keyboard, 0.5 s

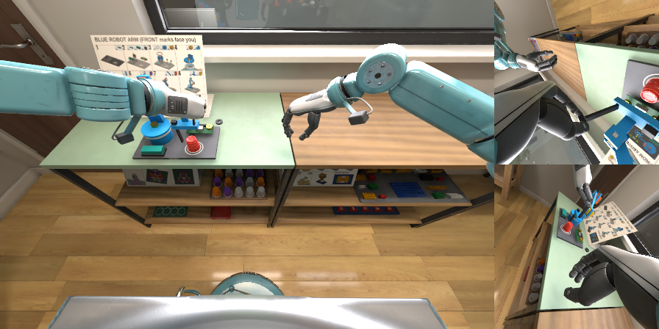R 142 331 355, 0 100 0, -87 0 50, 20, tips 15 29 124, 23 64 125, 7 64 125. L -147 262 400, -14 44 89, -97 -25 -3, 5, tips 17 -31 124, 16 -59 125, 7 -44 67. Base. Camera 1274, 0 80 59, 100 0 0

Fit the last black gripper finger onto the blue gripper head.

L> a12 f1 w5 k4 l8 x5
